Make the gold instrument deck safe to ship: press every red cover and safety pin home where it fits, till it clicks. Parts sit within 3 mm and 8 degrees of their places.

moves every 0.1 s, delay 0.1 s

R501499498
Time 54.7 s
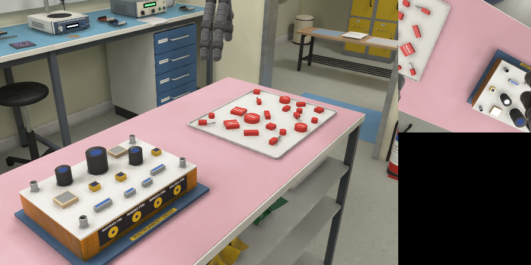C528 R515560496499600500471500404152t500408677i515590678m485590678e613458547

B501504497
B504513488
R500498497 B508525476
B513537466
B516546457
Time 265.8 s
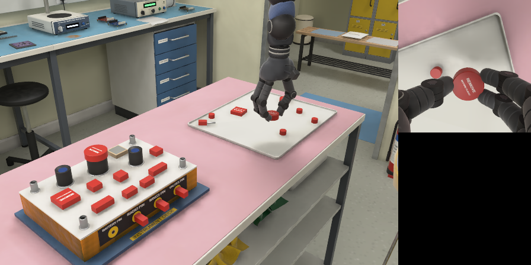C528 R554622528499600500410500457031t500475676i515529678m485529678e648494551

R447483465e445497501
R447485464499501501500e443499498
R447485465499502501500e445498496
R449488464500502501500e443501493
R448486464500502501500e444498491
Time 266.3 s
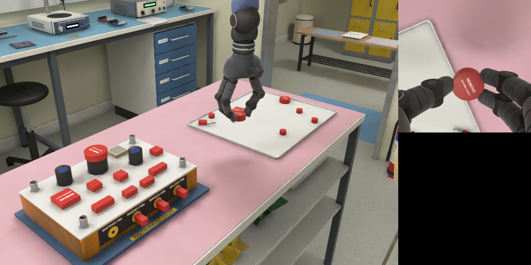C528 R525615509499600500409499459031t500475676i515529678m485529678e615492549

R448487465500502501500e439485488
R448489464
R447489464500501501500
R448493464500502501500
R447493465500502501500
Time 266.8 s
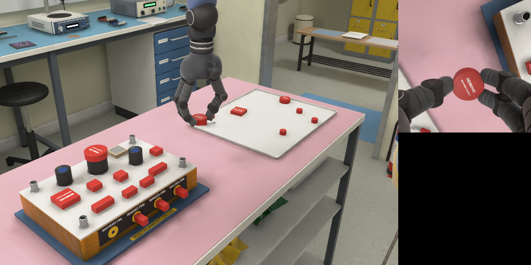C528 R500609492498600500408498462031t500475676i515529678m485529678e589488542

R447494464500502501500
R449497464500502501500e446493472
R450501465e449495470
R457505471501501502500e459505474
R469511478e471513480
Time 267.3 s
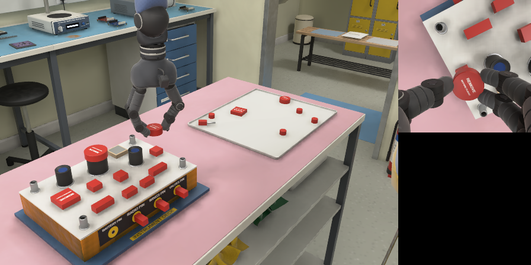C528 R469608472498600499406498465031t500475676i515529678m485529678e556489525

R483513487500501501500e483512489
R494513494
R499507498
R500501499
R501500498500500501500
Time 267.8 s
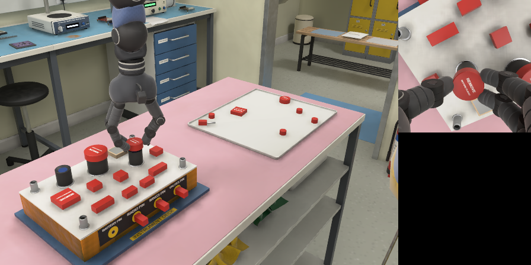C528 R462614468497600500406497466031t500475676i515529678m485529678e551492521

R500499498
hold
R500500498500500499500
R500501498
R500502499
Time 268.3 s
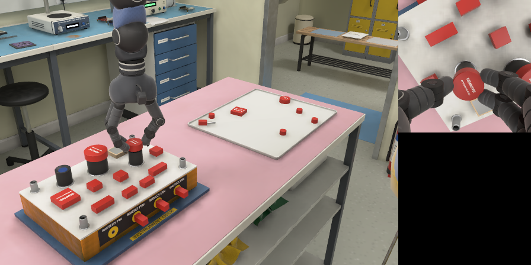C528 R462615468497600499406497466031t500475676i515529678m485529678e551493521

R501503499
R501506499
R500507498
R500507498
R500506498
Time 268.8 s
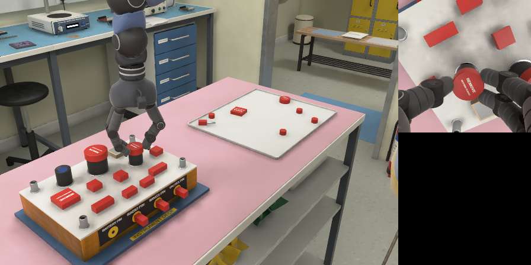C528 R462618468497600499406497466031t500475676i515529678m485528678e550495521

R500505498
R501506498
hold
hold
R500500498
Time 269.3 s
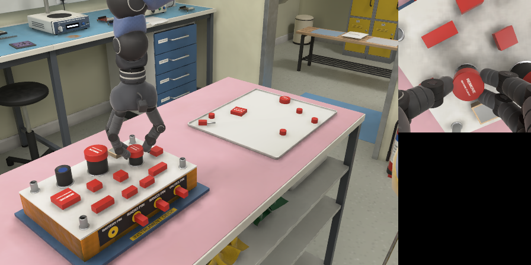C528 R462619468497600499406497467031t500475676i515529678m485528677e550496520

R500496498
R500496498
hold
hold
R500497498t500512496i500490497m500490497
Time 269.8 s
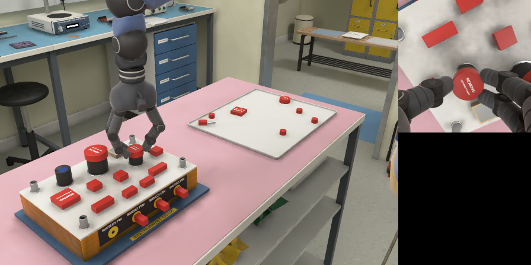C528 R462619468497600499406497466033t500473676i515529678m485529678e550496521

R500498498t500500499i500499500m500499500
Rt500499500i500501500m500501500
R501499499t500498500i500503500m500503500
R501499499t500497500i500504500m500504500
R501497499t500490500i500508500m500508500
R501491499t500485500i500513500m500513500
R502484501i500509500m500509500
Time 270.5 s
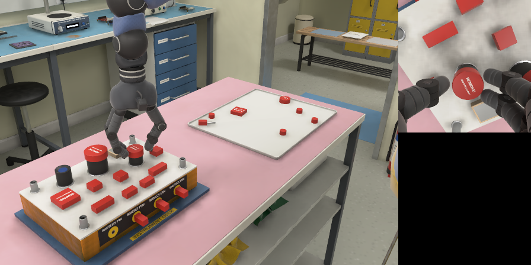C528 R462617468497600499406497466052t500463676i515538678m485537678e551495521

R510481510500502499500
R520481522500503499500i500501500e521487517
R530486533500504500500e534488524
R537490541500505500500
R540493544500506499500
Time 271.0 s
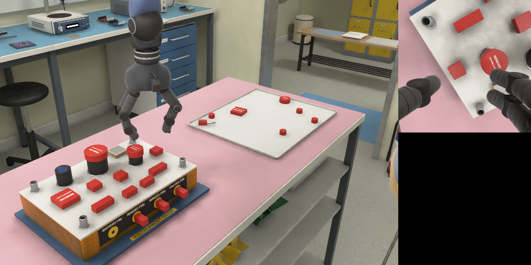C528 R474609482497600500404497472063t500457676i515543678m485542678e566489531

R541496545500506499500
R540497544500506499500
R540499545500506499500e548496521
R541500546500506499500e548496518
R541501546501506499500e547497516
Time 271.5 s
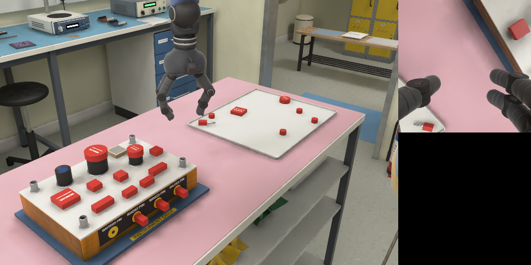C528 R494609504498600499402498482063t500457676i515543678m485542678e587488542

R541502545501506499500e547501514
R541502545500506499500e549502513
R542503545500506499500e547501510
R541503545500506499500
R541504546501506499500
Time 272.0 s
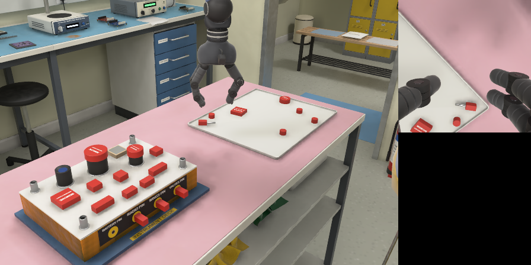C528 R518611532499600499400499494063t500457676i515543678m485542678e619487550

R540505545501506500500e543504504
R541505546501506500500e542501503
R541505544500506499500
R541506545500507499500
R540507545501506500500
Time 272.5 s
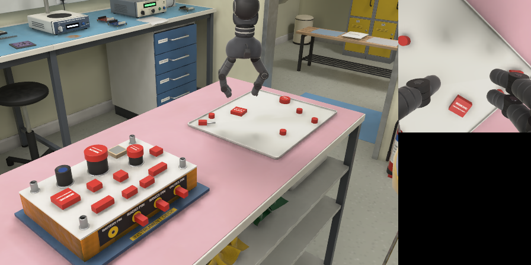C528 R541615558499600499400499506063t500457676i515543678m485542678e641489551

R540507545501506500500e531503499
R540507545501506499500e524503498
R540508545501506499500e522505498
R541510544501506500500e521504499
R541511545501506500500
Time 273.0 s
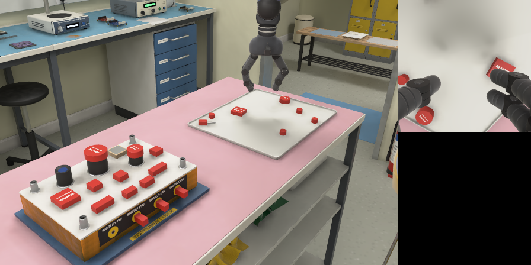C528 R560620580500600500401500516063t500457676i515543678m485542678e654490550

R539512543500506500500
R539515542500506499500
R536516540501505500500
R530517533502504500500e500508500
R523517524501503500500
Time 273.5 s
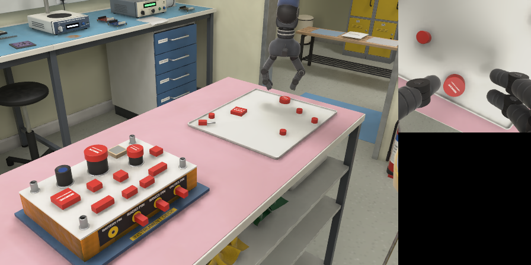C528 R582630605500600499404500526063t500456676i515543678m485542678e662495549

R512515513501502500500
R506513504
R501507499
hold
hold
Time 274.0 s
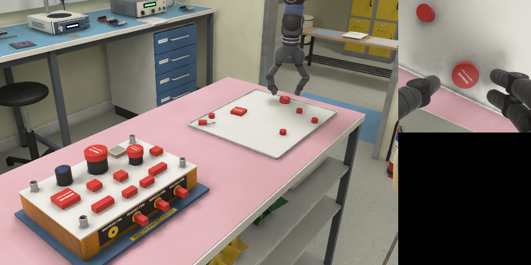C528 R586636610500600499404500528063t500457676i515543678m485542678e661497549

hold
R500504497t500504500i500495500m500496500
R500510496501501500500t500505500m500495500
R500513497i500495500m500495500
R500513498t500505500i500494500m500495500
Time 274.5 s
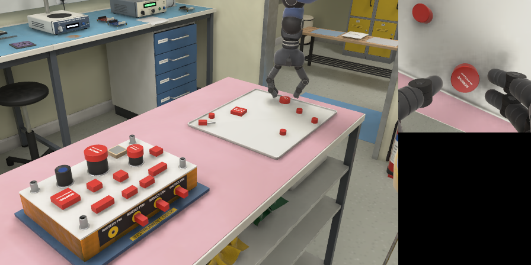C528 R586639609500600500404500529056t500460676i515539678m485539678e660498549

R500510498t500505500i500494500m500495500
R501505498i500494500m500495500
Rt500505500i500494500m500495500
Rt500504500i500494500m500495500
Rt500504500m500495500
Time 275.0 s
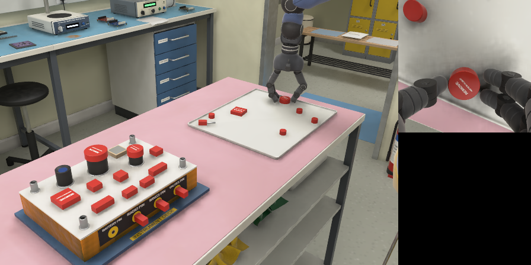C528 R585643609500600500404500529042t500467676i515533679m485531678e659501549

Rt500504500i500494499m500495500
Rt500504500i500494499m500495500
Rt500499500m500499500
Rt500499500i500495500
Rt500505499i500497499m500496499
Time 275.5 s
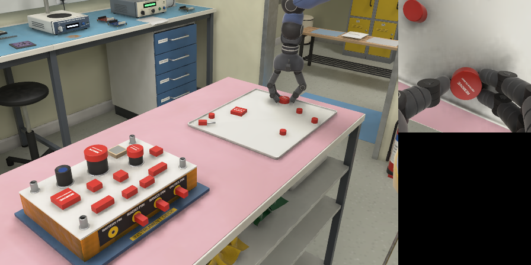C528 R585643609500600500404499529036t500469677i515528678m485528678e659501549

Rt500516496i500492498m500489497
Rt500524492i500485495m500482495
Rt500524491i500482494m500481494
Rt500523491i500480494m500480494
R501498498
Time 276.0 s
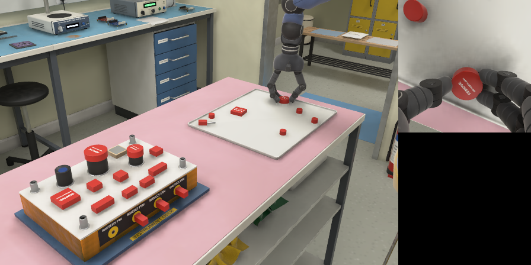C528 R585643609500600500404500529031t500473676i515528678m485527678e659501549

R500492498
R498484496
R489478488e496491501
R480475477500499500500
R469475468
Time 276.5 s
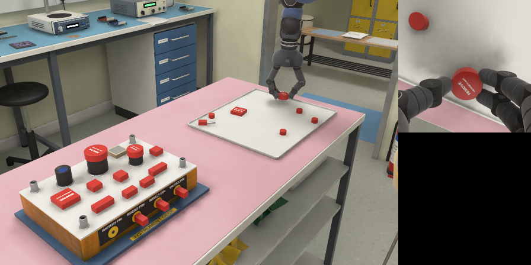C528 R581636604500600501404499528031t500473676i515527678m485526678e661497549

R463477461
R458479457500499499500e480496503
R458481456e475494504
R456482455499499500500e474496503
R457483455e472496503
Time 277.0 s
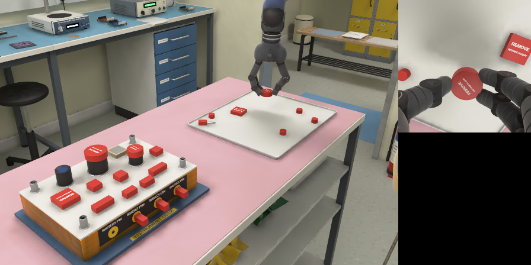C528 R559625582500600501404500527031t500473676i515527678m485526678e653493550

R457485455499499500500
R457485454500499500500
R456485454
R456486454500499500500
R457487454
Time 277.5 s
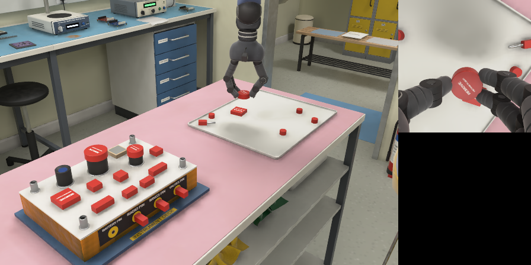C528 R535618558500600502403500526031t500473676i515527678m485526678e635492551

R457487455499499501500
R457488455
R456488454500499500500
R457489454e449489493
R455489453500499500500e448488491
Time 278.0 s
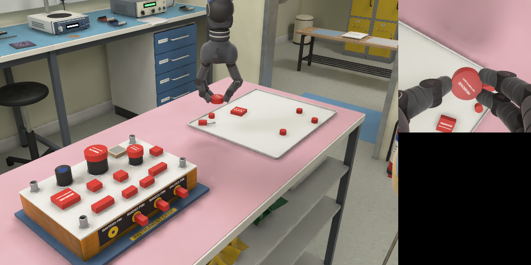C528 R512612534500600501403499524031t500473676i515527678m485526678e612491549

R455489454e451496490
R457491453499499501500
R457490454
R457491454500499500500
R456491454500499500500
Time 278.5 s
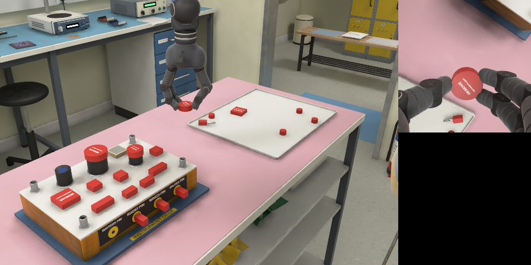C528 R490608512499600501403499523031t500473676i515527678m485526678e591490543

R455492454500499501500
R455492454
R457493454501499501500
R456494453
R456496454500499500500
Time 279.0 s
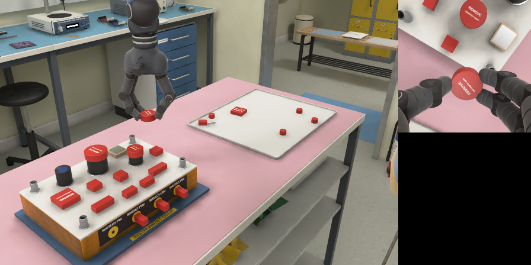C528 R463605486499600501402498521031t500473676i515527678m485526678e559492527

R456496454500499500500
R457497454500499501500
R456498453501499501500
R456500454501499501500
R457503454
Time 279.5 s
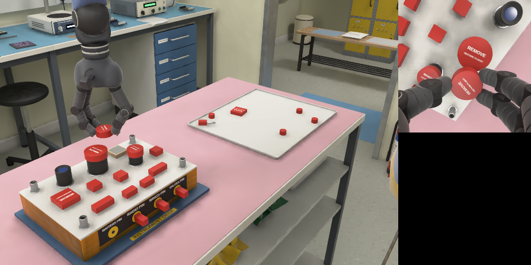C528 R439604461499600501402499519031t500473676i515527678m485526678e534495506

R460507457500499501500
R466512463e462465449
R475516473501499502500
R485514486501499502500
R496517493
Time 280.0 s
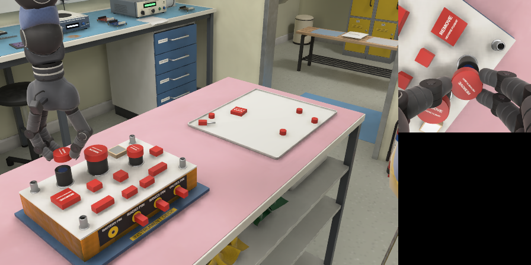C528 R423610445499600501402499518031t500473676i515527678m485526678e519488486

R500508501
hold
hold
hold
hold
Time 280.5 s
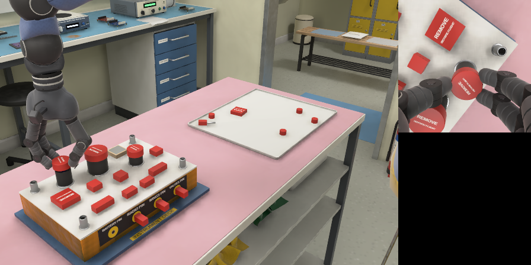C528 R423614445498600501402498518031t500473676i515527678m485526678e518491484

hold
R501501498
R501503499499500500500
R500504499
R500504499
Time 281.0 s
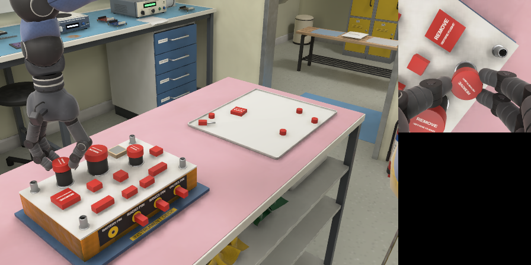C528 R422615445498600500402498518031t500473676i515527678m485526678e518492485

R501506498
R501508498
R501507498
R500506499
R500505499
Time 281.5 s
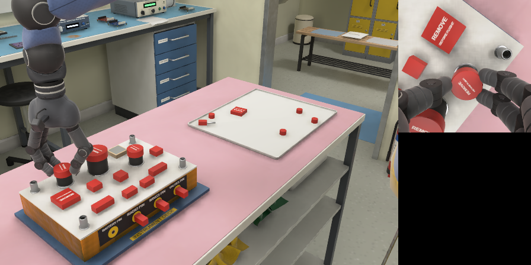C528 R423619445498600500402498518031t500473676i515527678m485526678e518495484

R501506498
hold
hold
R500501498
R501497498
R501496498
